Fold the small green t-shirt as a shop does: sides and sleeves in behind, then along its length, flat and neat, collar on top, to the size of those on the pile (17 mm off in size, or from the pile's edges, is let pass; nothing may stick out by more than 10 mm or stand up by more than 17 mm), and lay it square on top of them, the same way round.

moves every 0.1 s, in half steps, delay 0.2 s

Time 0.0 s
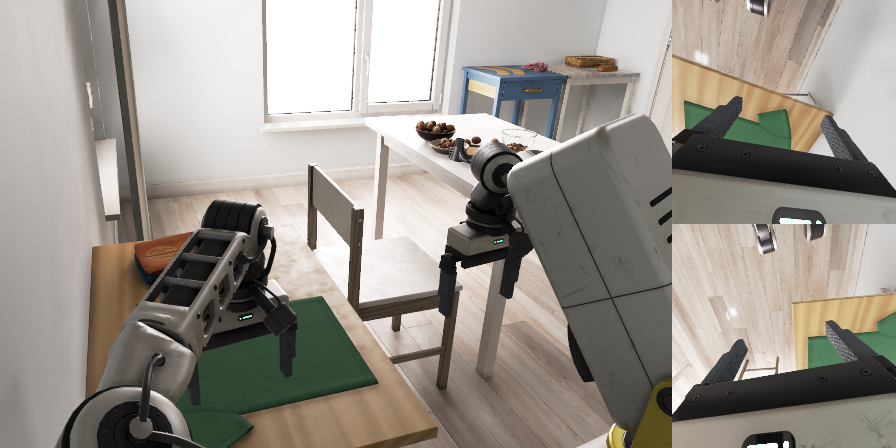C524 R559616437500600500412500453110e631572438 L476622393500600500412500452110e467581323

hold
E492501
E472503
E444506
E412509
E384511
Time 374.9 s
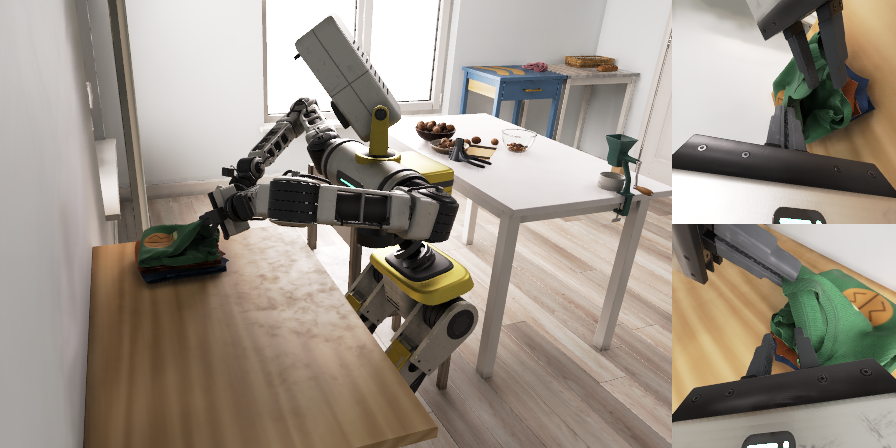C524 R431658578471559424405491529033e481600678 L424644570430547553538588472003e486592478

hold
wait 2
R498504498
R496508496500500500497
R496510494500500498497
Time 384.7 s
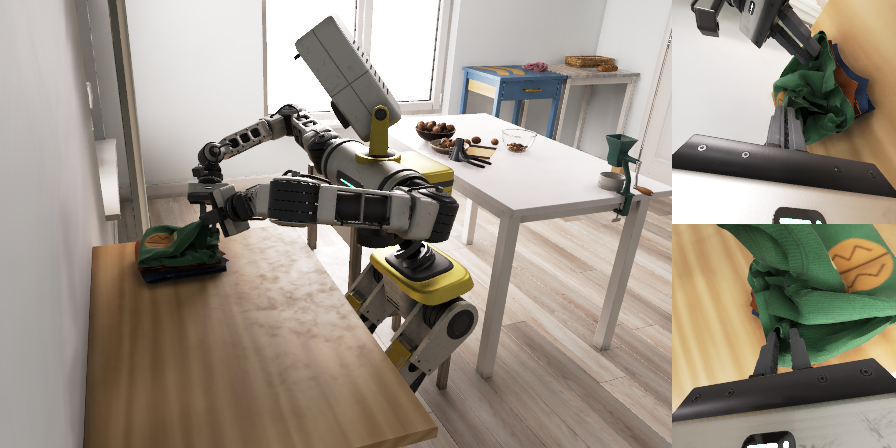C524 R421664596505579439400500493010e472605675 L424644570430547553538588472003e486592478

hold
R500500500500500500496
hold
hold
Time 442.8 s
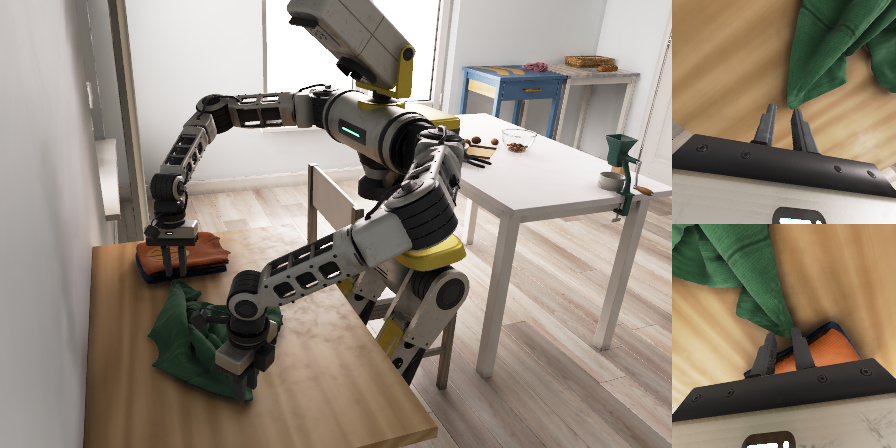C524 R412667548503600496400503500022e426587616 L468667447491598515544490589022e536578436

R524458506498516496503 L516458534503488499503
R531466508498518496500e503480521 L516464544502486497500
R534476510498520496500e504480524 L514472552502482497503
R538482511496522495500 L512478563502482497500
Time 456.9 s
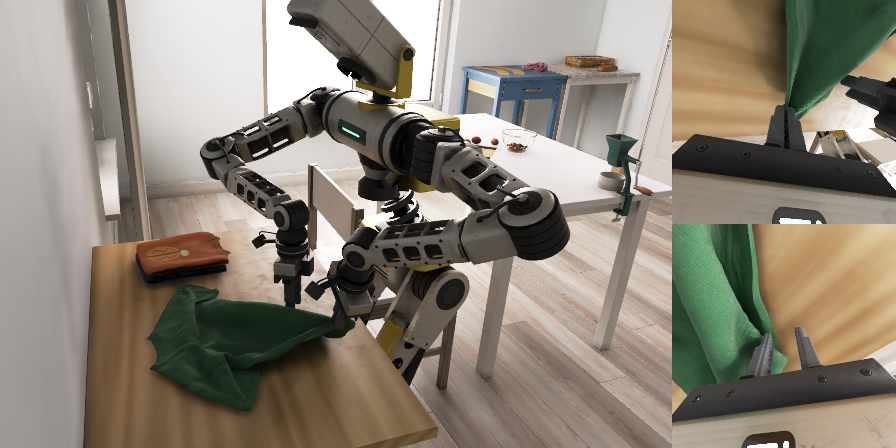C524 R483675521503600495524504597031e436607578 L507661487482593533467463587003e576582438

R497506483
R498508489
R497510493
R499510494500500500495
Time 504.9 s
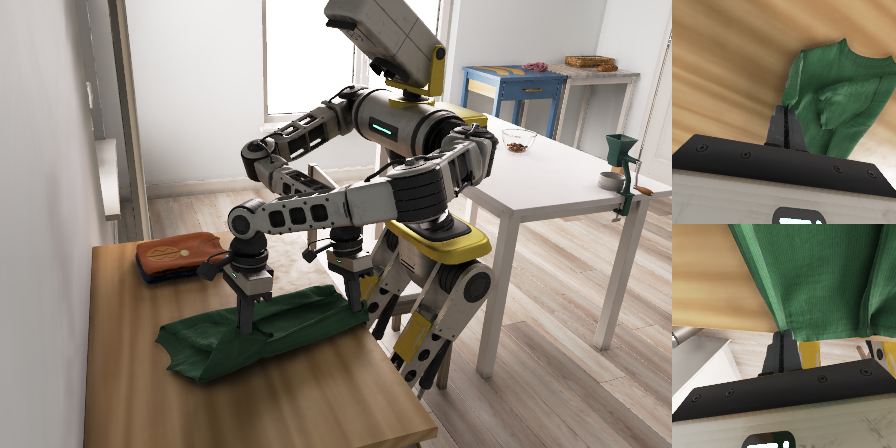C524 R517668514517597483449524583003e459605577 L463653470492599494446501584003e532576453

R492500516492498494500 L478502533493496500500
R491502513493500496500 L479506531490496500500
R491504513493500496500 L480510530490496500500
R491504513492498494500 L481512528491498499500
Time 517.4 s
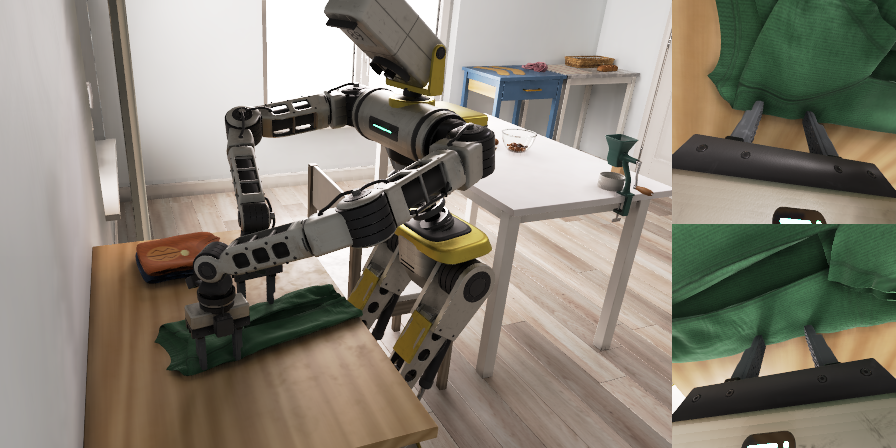C524 R462677528500600500413500452056e447590591 L451677476500600500588500548056e517595467

R500502500 L500504500
R500494500 L502494501
R502482501 L502480501
R508466503 L508466506
R516458508 L515460510
R524466514 L524466514
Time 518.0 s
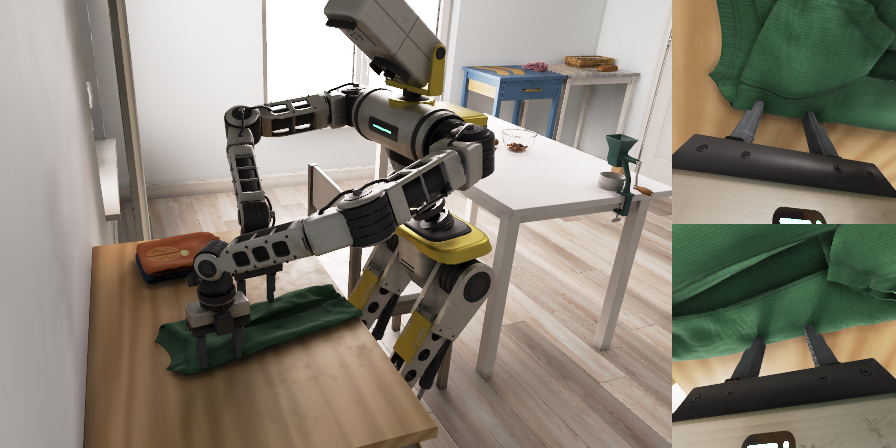C524 R462675529500600500413500451056e447588592 L451674476500600500588500548056e518592465

R529478517 L530478520
R537484520 L536484525
R543488522 L541486525
R545492523 L542492526
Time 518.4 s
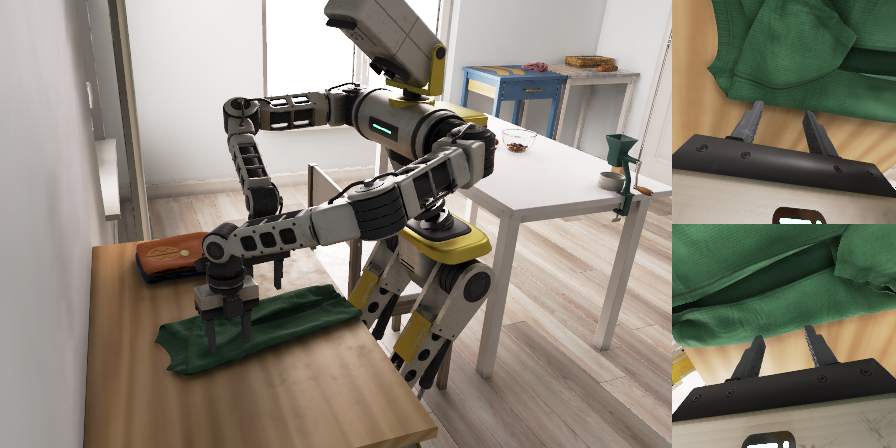C524 R468668532500600500413500451056e446584594 L457668480500600500588500548056e523588460

R544498525 L543498529
R542502524 L541502528
R542504524 L541504525
R541508521e502502494 L538508526
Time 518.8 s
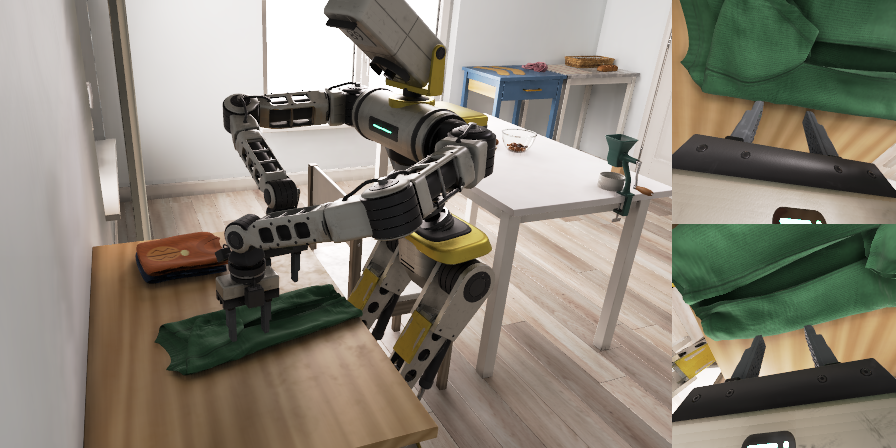C524 R477667537500600500413500452056e445583595 L466666486500600500588500548056e528586456

R540512520e502506494 L536510525
R534514518e502508494 L535514524
R530516516 L529516517e504504498
R519522508 L518524510e499508502
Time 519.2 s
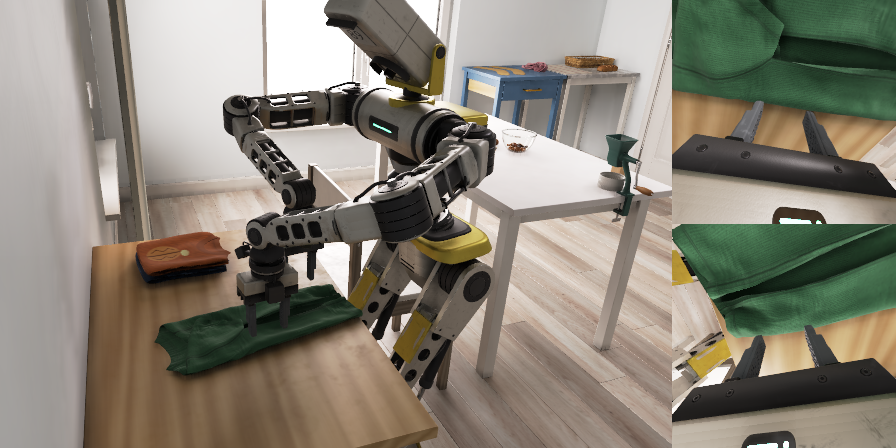C524 R486668542500600500413500452056e446585594 L475668492500600500588500548056e531586454

R505530503 L505530503e494514505
R499532502 L500534500e494516505
R500528500 L500528500
R500520500 L500518500
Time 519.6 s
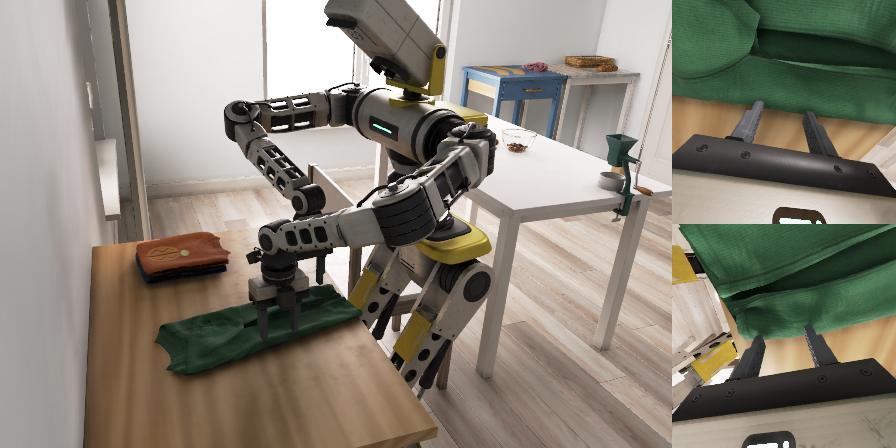C524 R489674543500600500413500452056e447589592 L478674493500600500588500548056e530589455

R500512500 L500512500
R500506500
L500504500
hold
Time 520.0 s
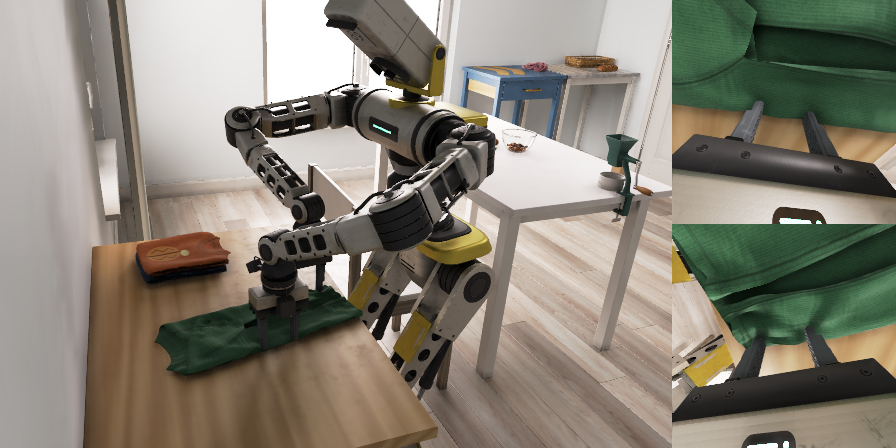C524 R489677543500600500413500451056e447590592 L478677493500600500588500548056e530590455

R500502500 L500502500
R500492500 L500492500
R500482500 L500482500
R500486500 L500486500
R500494500 L500494500
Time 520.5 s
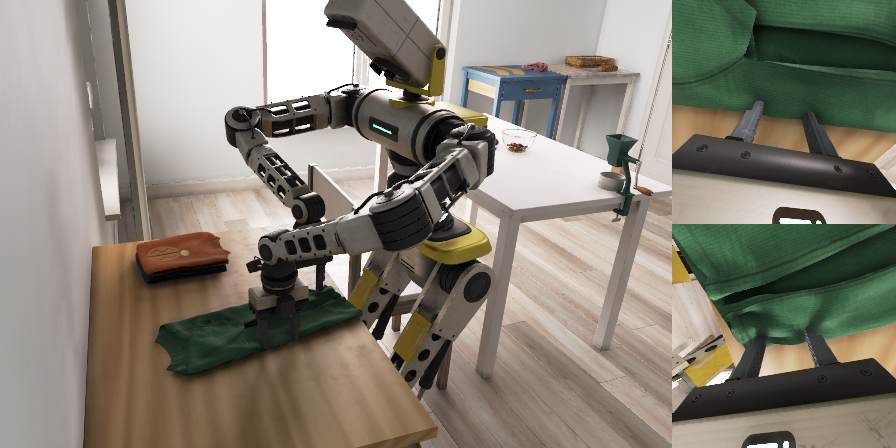C524 R489676543500600500413500451056e447589592 L478676493500600500588500548056e530589455

hold
hold
R499486502495500497500 L503486502
R501472503490500493497 L509472504500500500497
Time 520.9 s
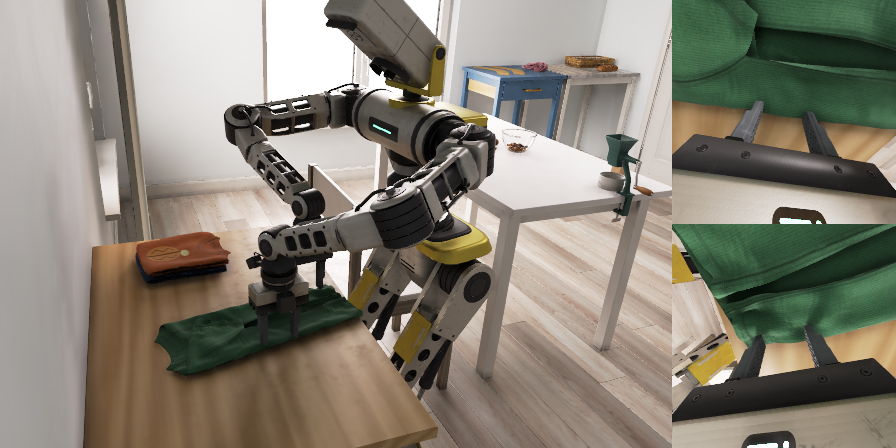C524 R489675543500600500413500451056e447589592 L478675493500600500588500548056e530589455

R504468505486500493500 L514468507
R505474506486500493500 L518472510503500502500
R508482506482500490500 L523476516511500505500
R511488505481500489497 L531480521516500508500
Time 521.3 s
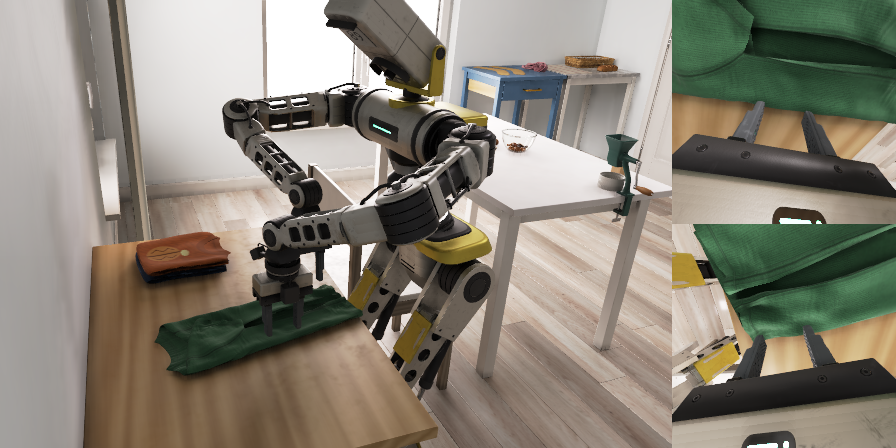C524 R490669544505599491413500451053e444586600 L481669495499600501588500548053e533585453

R515490506479500488500 L541484528519500511500
R517492507477500487500 L548488533521500512496
R517494507477500487500e499512555 L552490538522500510500
R519498508477500487496e501514556 L554490541522500510500
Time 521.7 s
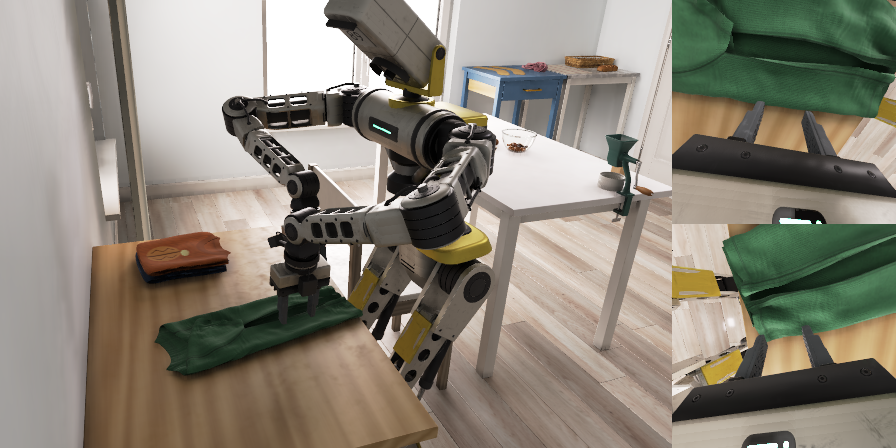C524 R493666546514596475413500452050e443588612 L489665501491599515588501548049e545586448

R519500508477500487500 L552494540521500512500
R519500508481500489500 L550498541519500511496
R518500502486500493500 L544502542518500510500
R517502497492500494500 L540506541518500510500
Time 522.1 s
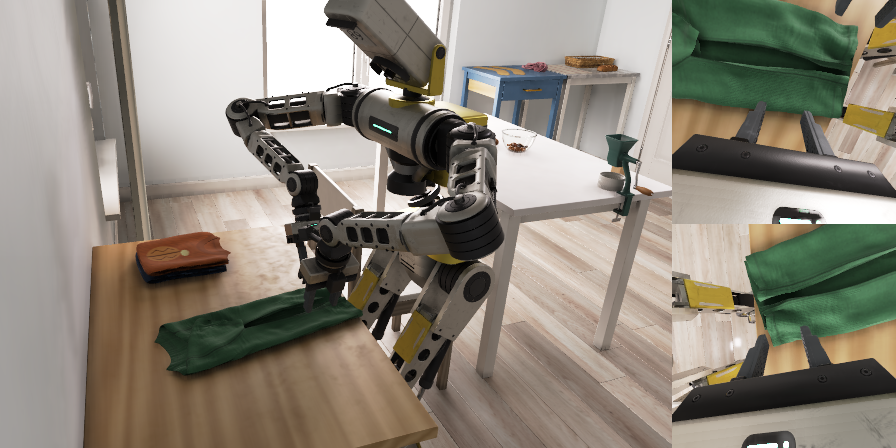C524 R497666547522589459413500451046e444592623 L501663510483594530587500548045e558588445

R516504494493500496500 L536510539516500508500e530512499
R517506492493500496497 L534512540514500507500
R518508491495500497500 L529512539514500507500
R515508488495500497500 L526514537513500506497
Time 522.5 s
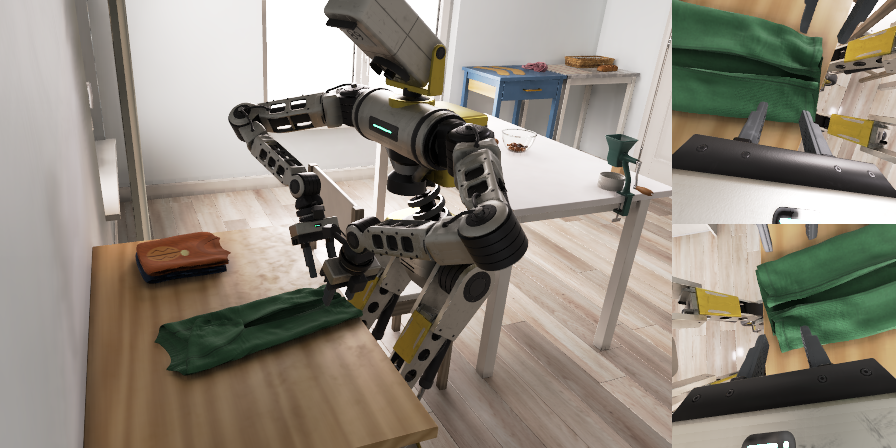C524 R501667546526585454413500451046e445597625 L509665519477588541587501548045e565591444

R512506489 L522514532511500505500
R510506492497500498500 L518512527509500504500
R506504495 L510506514
L502502504
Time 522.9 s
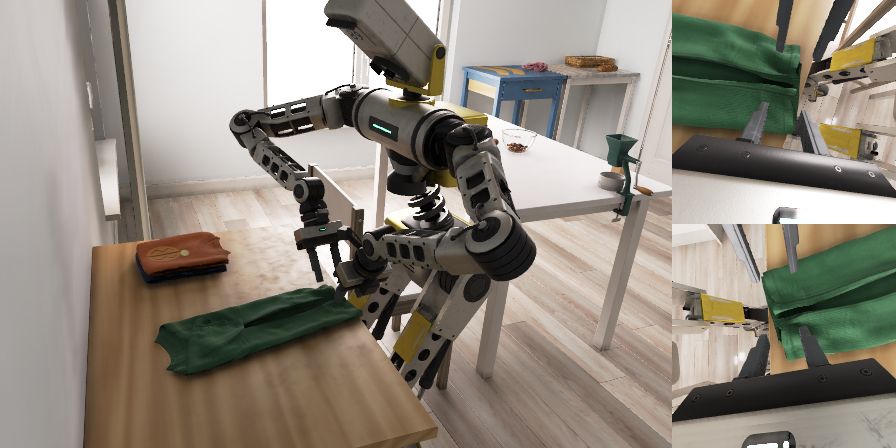C524 R504668544527583452413500451043e446600624 L514668526473583548587500549042e568596445

hold
hold
L500500500
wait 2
R499504504501494506500 L503504502496506502500
R499508509502486511497 L505510506491514503500
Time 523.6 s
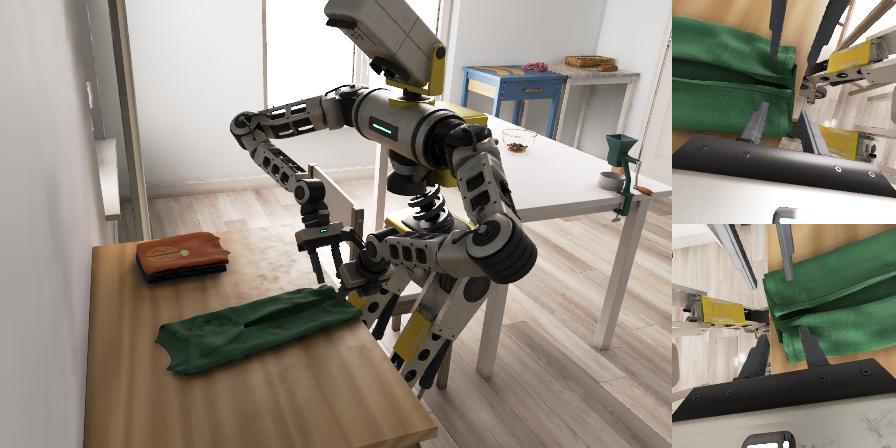C524 R504668544527583451413500451043e446601624 L514668527473583549587500549042e568596445

R498512511504482515500 L507514507485518504500
R498514511505480518500e493484471 L507514507482520505497
R497516508504480515500 L505516506485520504500
R498518503504484512500 L503518502488516504500
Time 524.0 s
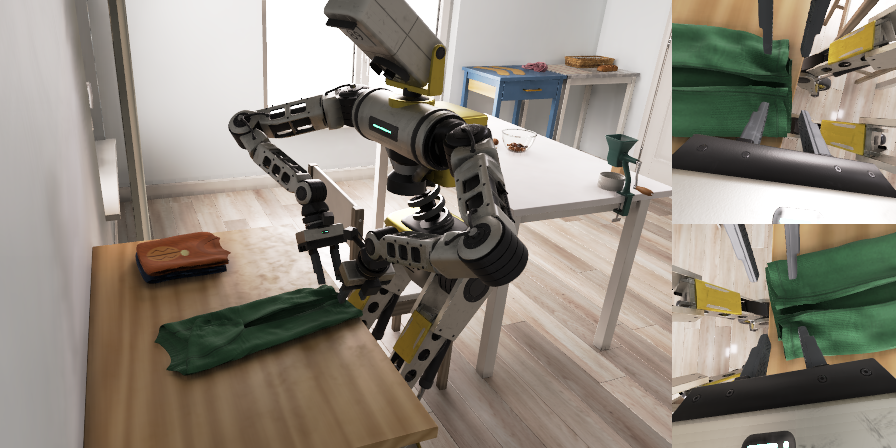C524 R504671546524587457420493441040e445598620 L516671528476587543593507537042e563598446

R501518503503492507500 L502520501492508502500
R502518501 L500520500
R500518500 L500516500e494504501
R500514500500498500494 L500512500500502500494e493500500
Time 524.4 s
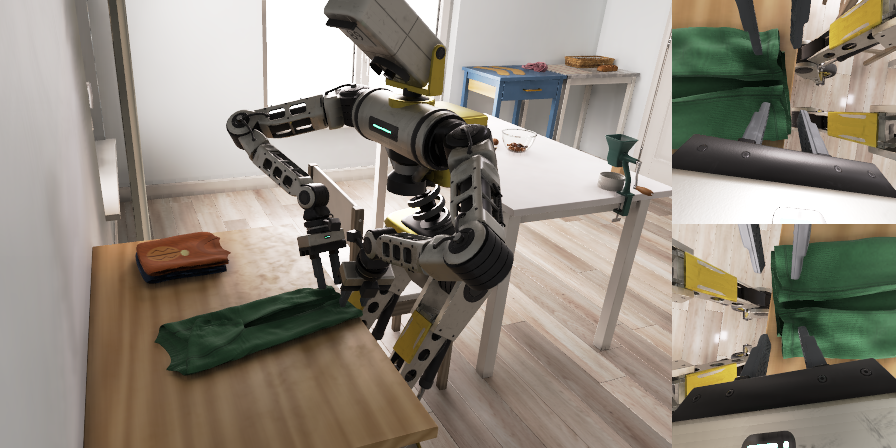C524 R504675546522589460425489435040e445599616 L516675528478589539595511529039e560601447

R497508498498492503500 L497508498498508503500e490496500
R493502496497486508493 L493504496498514506493e493492500
R491502496496480509500 L492500494496518509500
R492502497493478510490 L495502494493522510492
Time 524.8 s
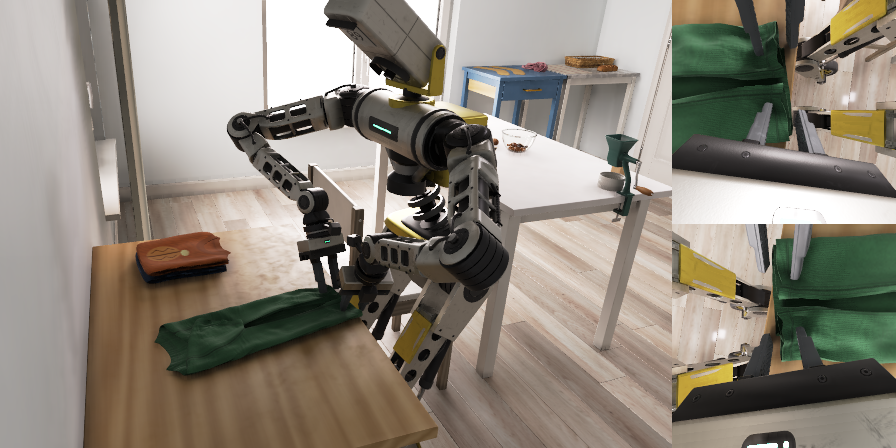C524 R503677546522589460429487431027e445599615 L515677528478589540596513523026e558600447

R489502498494476513493e498492496 L495502497493526510500
R492502497494474513495e501498496 L495502497493526510494
R493502496497482508500e498498499 L491502496494518508500
R492502494499494504490e499498497 L489502498498506503495
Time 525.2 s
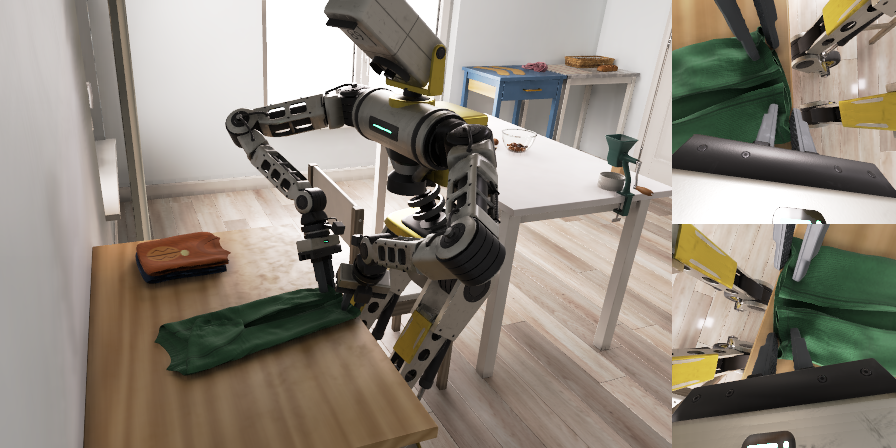C524 R502676545522589460445478420019e444596614 L515677527478589540598521505013e556598447

R495500494499498502495 L489500498
R498500496 L496500499
hold
hold
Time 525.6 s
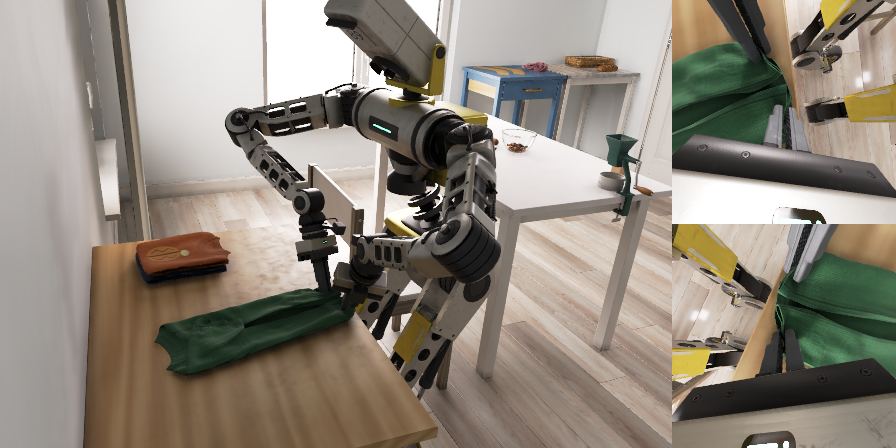C524 R501677544522589460448477418007e444596613 L513677527478589540597523502007e555597447

R500500500500502500495 L498500499499500502495
hold
R500500500500500500500
hold
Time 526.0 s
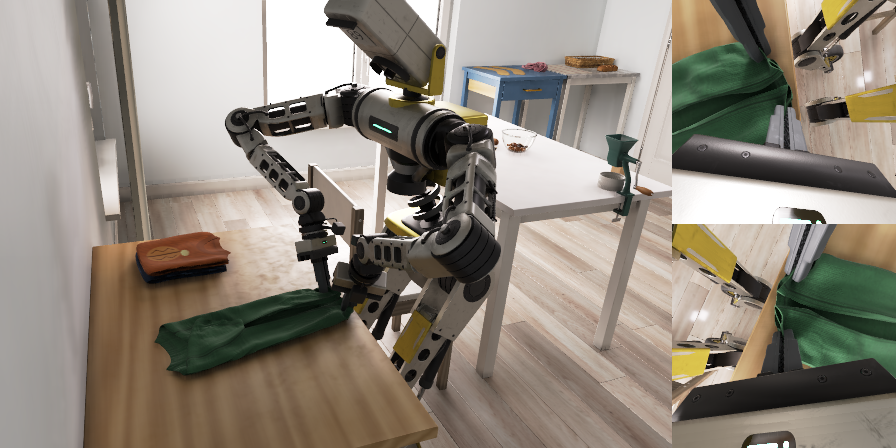C524 R501676544522589460447476418004e444596614 L513677527478589539597524502004e555597447

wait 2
R498496499501504498500 L500496500501498498500
R497490498501508496500 L498490499505494496500
R495482497502512494500 L494482498506488495500
R493474496501516491500 L492474497506484495500
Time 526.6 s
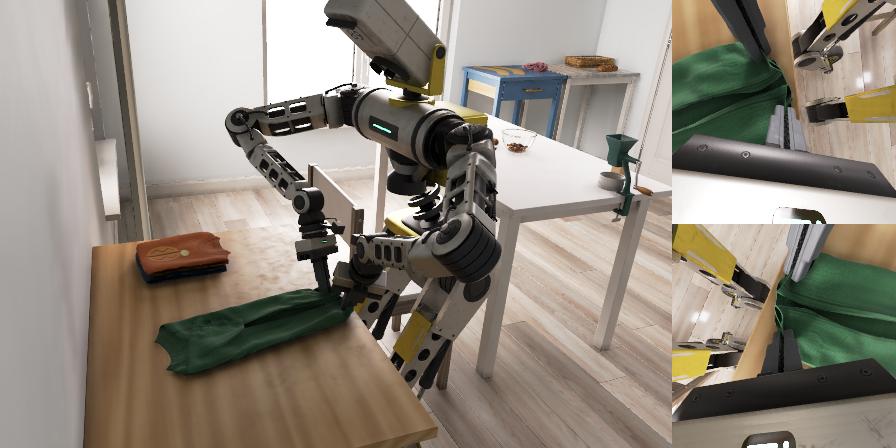C524 R500675544522589460444478420004e444596614 L513676527478589540597522504004e556597447

R493472496502518489500 L493472496506482495500
R495474497501516491500 L493474496507482493500
R495480497500514493500 L494480498506486495500
R496486499502510494500 L496486499504490498500
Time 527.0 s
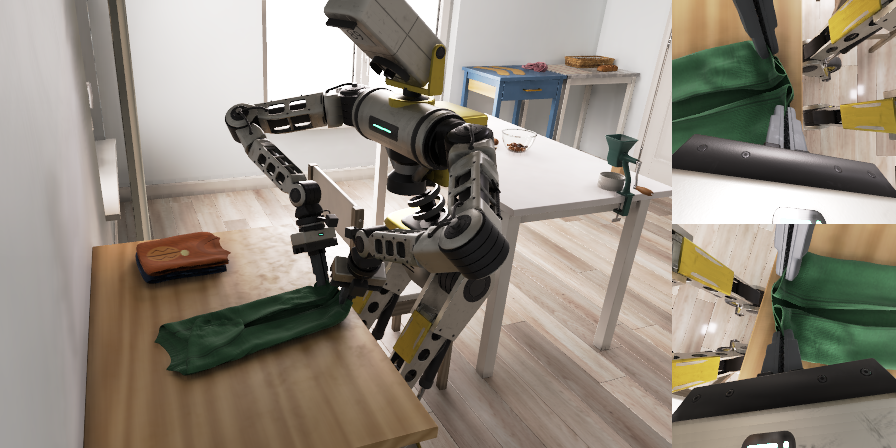C524 R499670543523588458434483427004e444594617 L511670526477588542597517518004e558594446

R498492499 L498492499
hold
hold
hold
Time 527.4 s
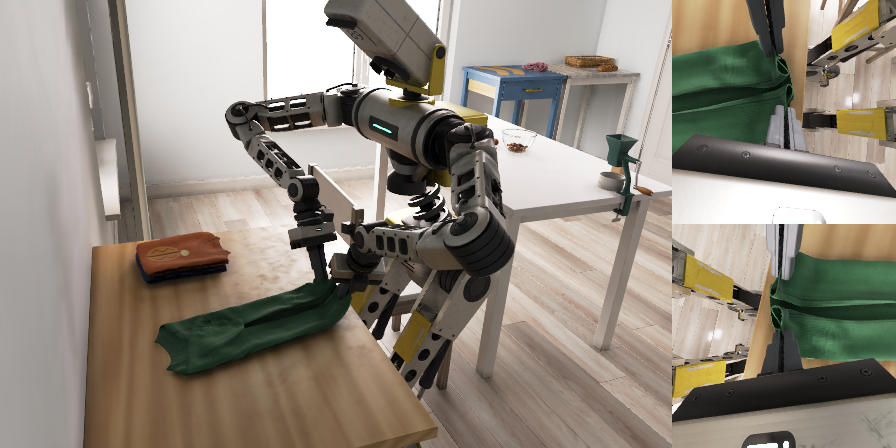C524 R499668543524588458430485430004e444593618 L511668526476587542596515523004e559594445

R497492498500502500500 L497492498501498498500
R493484496499504497500 L493484496
R487478494 L487478494501498498500
R486474493499504497500e497474501 L486474493503496499500
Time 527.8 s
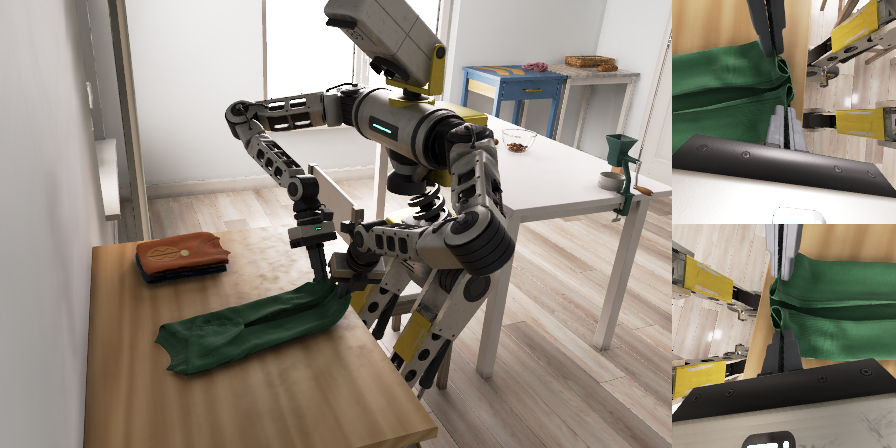C524 R498666543524587457429486431004e443592619 L510666525476587543596515523004e559592445

R485472490499504497500e497468498 L483470489503494499500e499474497
R483470489501504498500e497470501 L482470488e498472496
R480470487501506498500e499474502 L479470488502496497500e499480497
R478470485501506496500 L477470487502494497500e502482497
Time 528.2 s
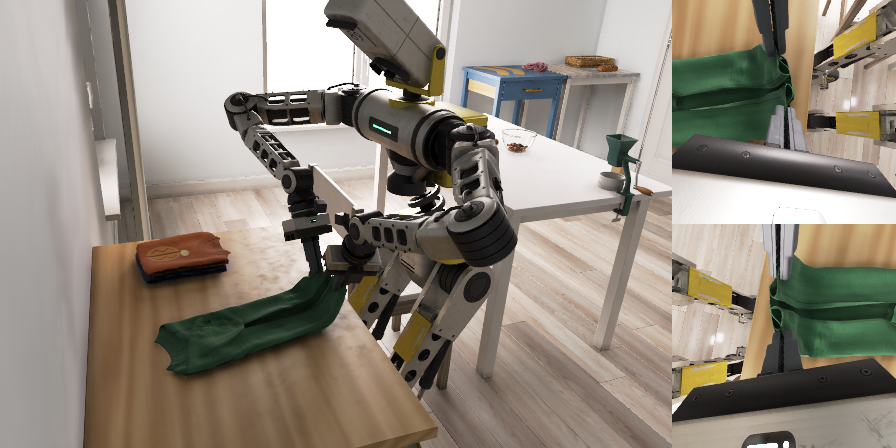C524 R494660540524587457427487433004e443585619 L506660523476587543596513526004e559587444

R478470485501504496500 L478470485503494499500
R477470484501504498500 L477470484501494498500
R476472486501506498500 L474472485501496498500
R476474486 L476474486501496498500
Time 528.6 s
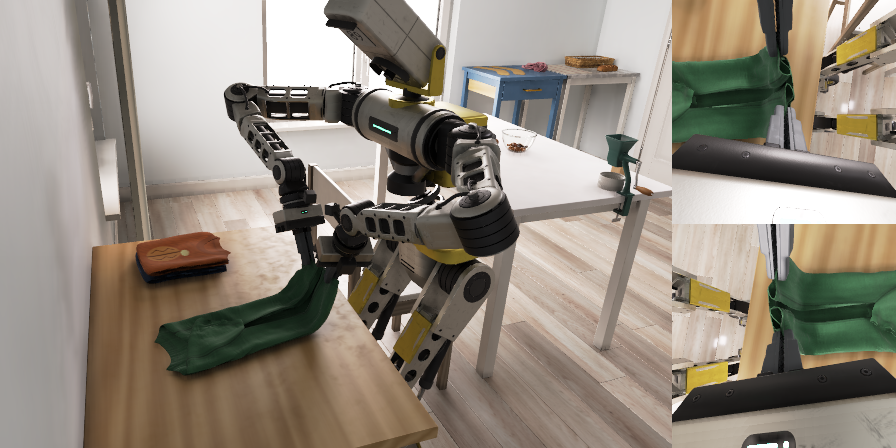C524 R490653537524587456424489436004e442580620 L502653520475587544594511531004e560584444

R477478487501504498500 L477478487501496498500
R478480485501504498500 L478480485501496498500
R482484488501504498500 L480482487501496498500
R485486490501504498500 L483486489
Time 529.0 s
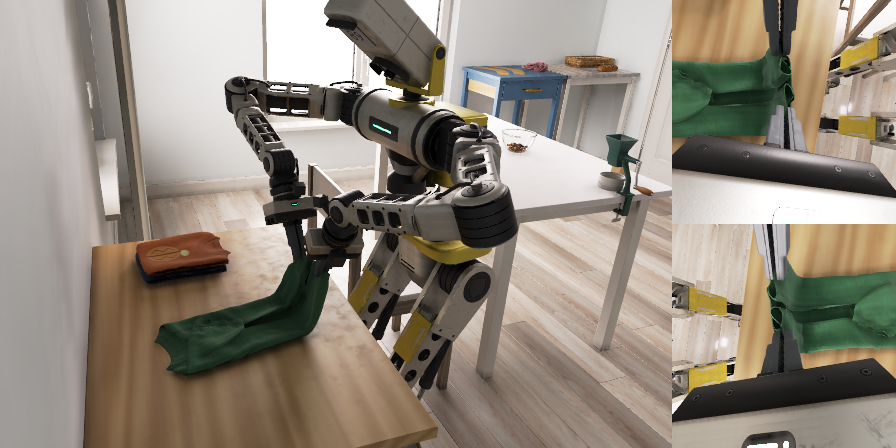C524 R485648534524587456422490438004e443576620 L496648517476586544594510533004e559581444

R492492494
L497498498
R500500500
hold
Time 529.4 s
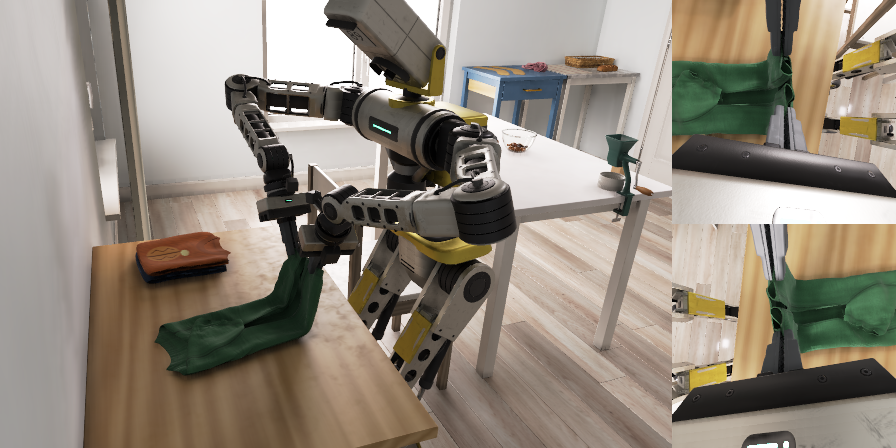C524 R482646533524587456421491439004e443575620 L494646515475587544593509534004e559580444

hold
B502500500
B513500500
B528500500
L496502499501500498500 B540500500
B542500500
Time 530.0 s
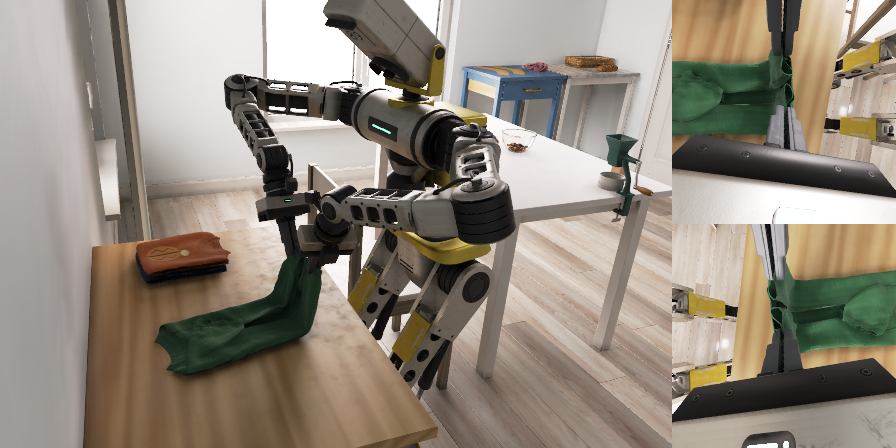C524 R480646531524587456421491439004e438575617 L491646514475587543593510534004e554580441

L500500500 B535500500
B519500500
hold
B498500500
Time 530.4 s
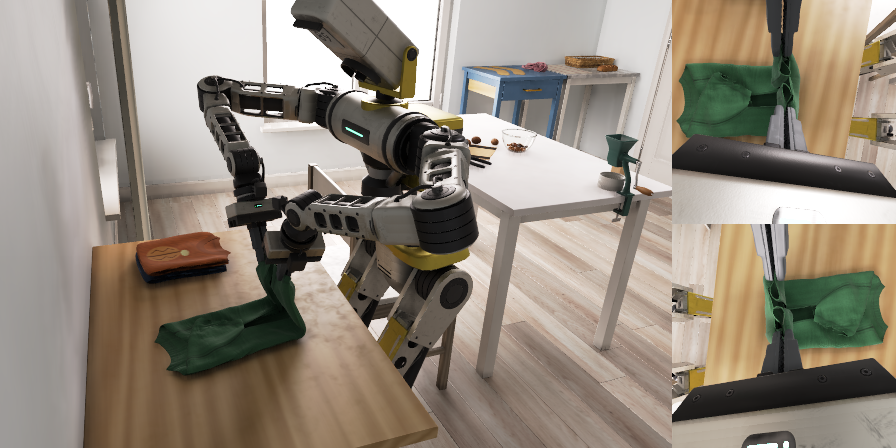C524 R464646523524587456421492439004e425575610 L476646506476587544594508534004e541580434

B494500499
B490500500
R502498501 L502498501
hold
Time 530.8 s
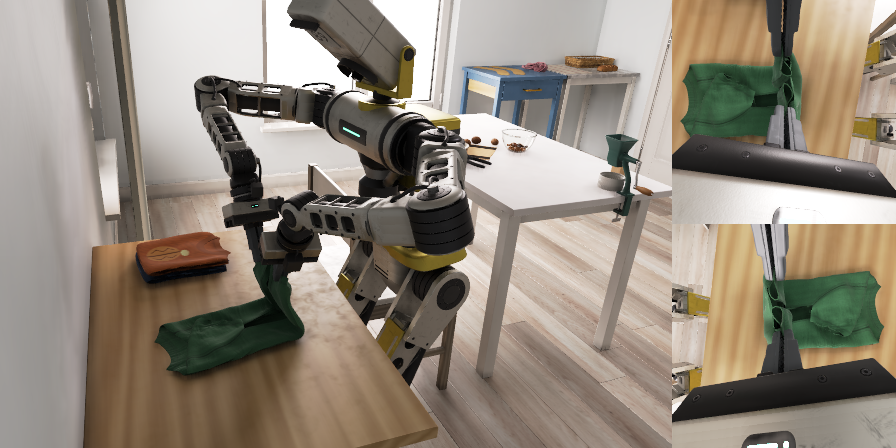C524 R466646524524587456421492439004e427575612 L478646507476587544594508534004e543580436

hold
hold
hold
hold
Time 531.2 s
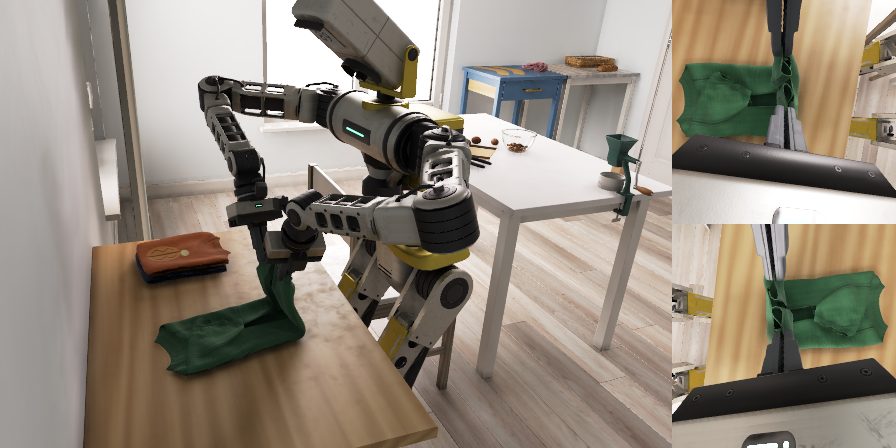C524 R467646525524587456421491439004e428575612 L479646507476587544594509534004e543580436

hold
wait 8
B499500500
B496500500
B494500500
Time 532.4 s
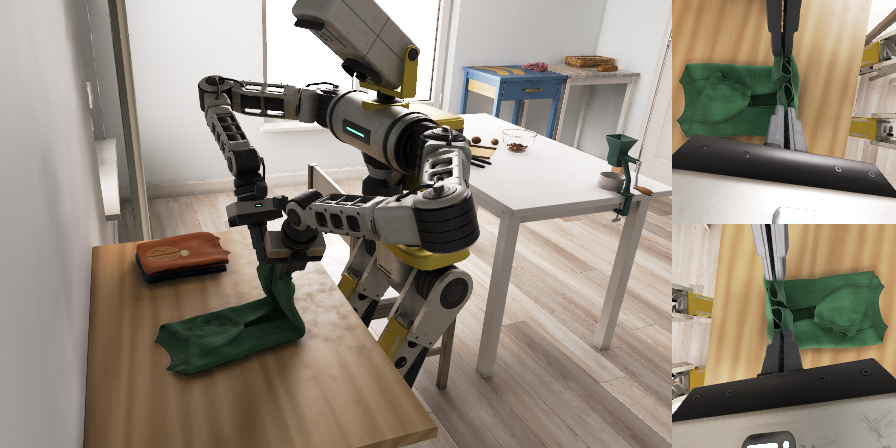C524 R467646525524587456421491439004e428575612 L479646507476587544594509534004e544580436

B495500500
B501500500
hold
hold
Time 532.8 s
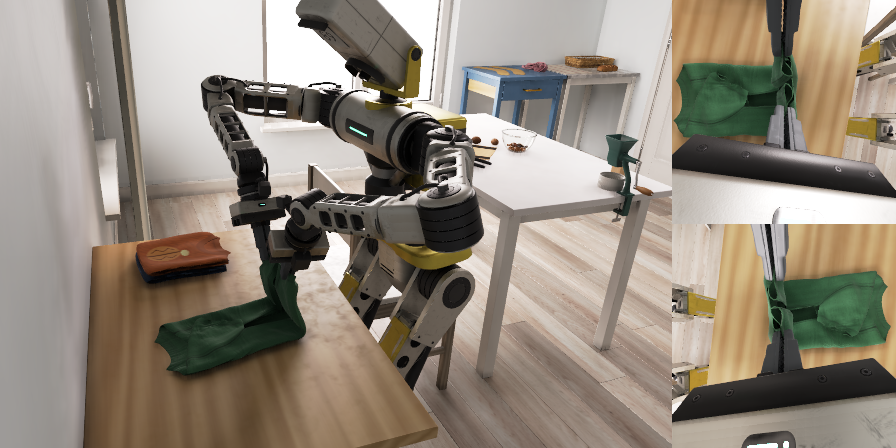C524 R469646526524587456421491439004e429575613 L481646508476587544594509534004e545580437

hold
hold
hold
hold
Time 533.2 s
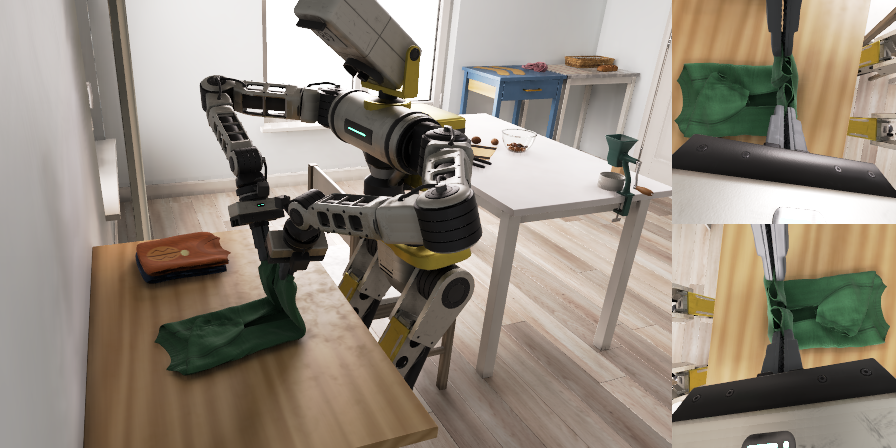C524 R468646525524587456421491439004e429575612 L480646508476587544594509534004e545580436

R493500496 L493500496
R487500491501502498500 L485500490501498498500
R482500488 L482500488501496498500
R480500487501504498500 L480500487
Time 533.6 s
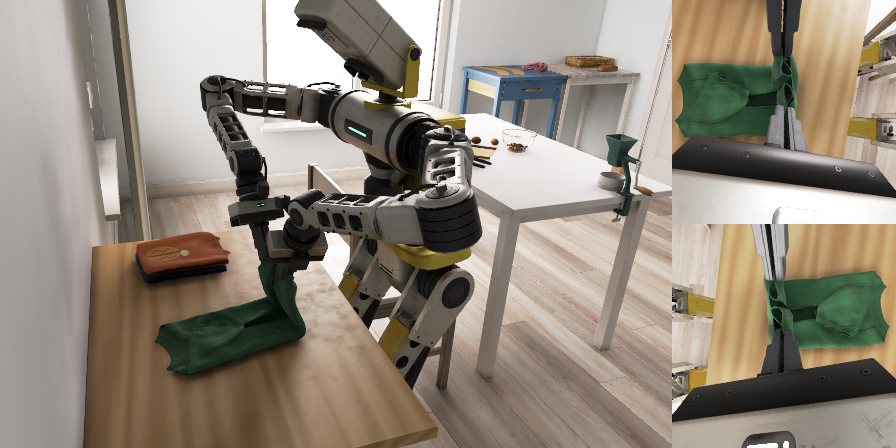C524 R467646525524587456421491439004e429576612 L479646507476587544593509535004e544580437

R478502485 L478502485501496498500
R477502484501504498500 L475504483
R477502484501504498500 L474504482501496498500
R475504483501504498500 L474502482501496498500
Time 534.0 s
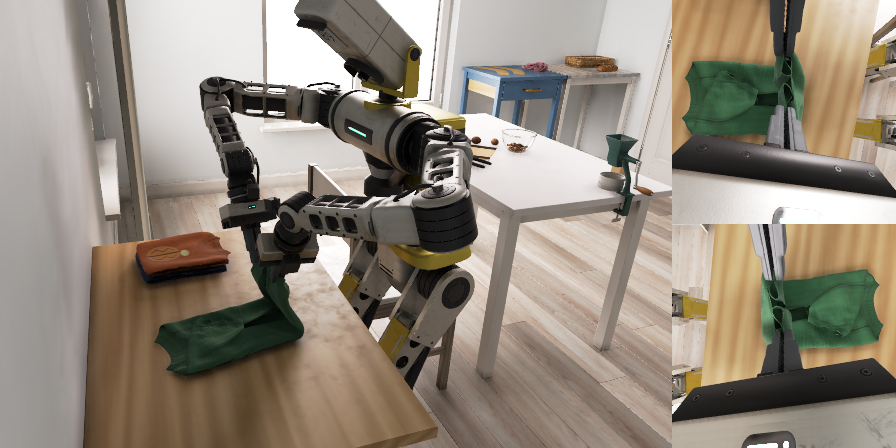C524 R463646521524587457420493441004e428576610 L474646504476586544593507537004e542581437

R474504482499504497500 L474504482501496498500
R472504481499504497500 L472506481499494497500
R472506481501504498500 L470506480499494497500
R472506481501506498500 L470506480501496498500
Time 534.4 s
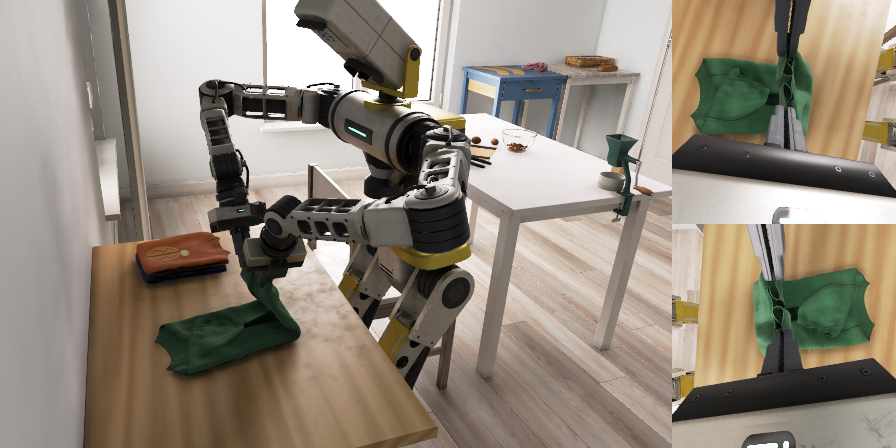C524 R457647518525586456418495443004e428578609 L468647500476586544592505540004e539581437

R471508483501506498500 L469506481501496498500
R471508483501504498500 L470506480501494498500
R470510480501504498500 L470510480501494498500
R471512478501504498500 L470514480501496498500e482502505
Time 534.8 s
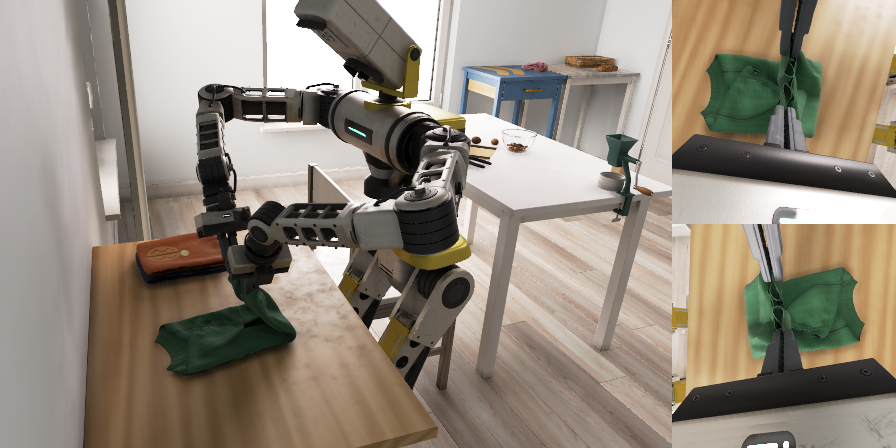C524 R451649514524587456416497446004e428581606 L461648496476587544590503543004e536583438

R472516481501506498500e501508484 L470516480501496498500
R472520481501506498500e502510479 L470518480501496498500
R472522481501504498500e502512482 L472522481501494498500
R474522482501504498500 L472522481
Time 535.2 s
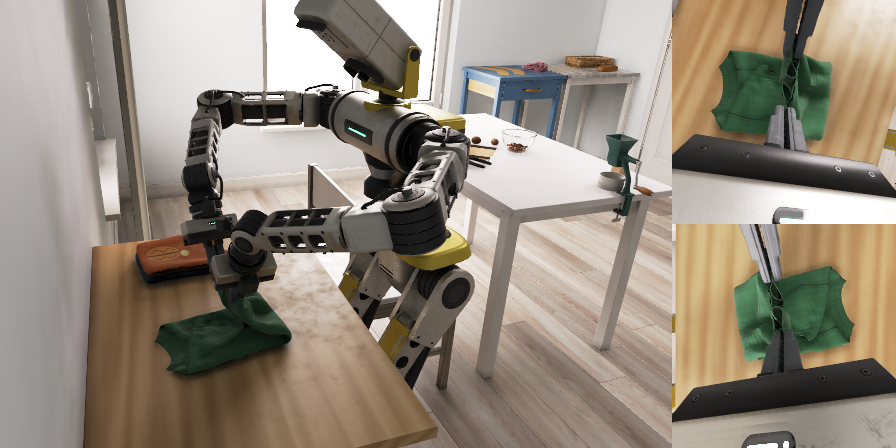C524 R444652509524587456414498449004e429583601 L455652491476587544589502546004e531584440

R474522485501504498500 L474522482501496498500
R477522484501504498500 L475522483501496498500
R477522484501506498500 L477522484501494498500
R478520485501506498500 L477520484
